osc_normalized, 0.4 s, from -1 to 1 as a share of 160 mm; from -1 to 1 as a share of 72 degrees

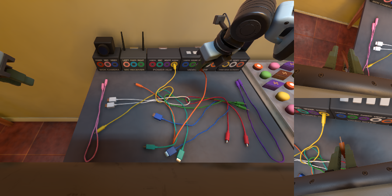R 562 -212 117, 34 12 -93, 34 -94 0, 11. L 419 348 186, 35 0 -94, 1 -100 1, 25. Base. Head 0 55. Camera 193 0 430, 57 0 -82, 0 -100 0

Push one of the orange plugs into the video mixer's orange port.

[0.161, -0.523, -0.073, 0.004, -0.014, -0.204, 1.00, 0.000, 0.000, 0.000, 0.000, 0.000, 0.000, 0.54, 0.000, 0.000, 0.000, 0.000, 0.000]
